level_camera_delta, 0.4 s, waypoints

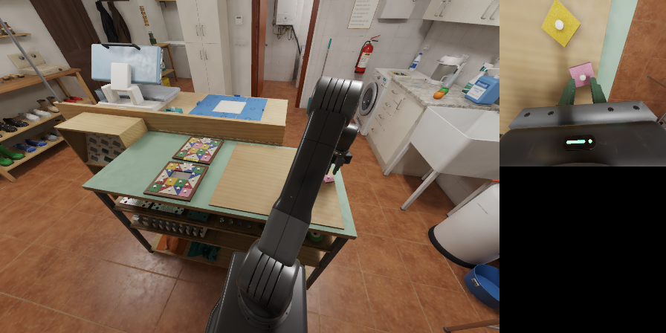R 400 604 629, 0 100 0, 100 0 -3, 28. Base. Head 11 42. Camera 666, 0 67 74, 100 0 0

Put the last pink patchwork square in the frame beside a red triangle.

R500529500 B500500500
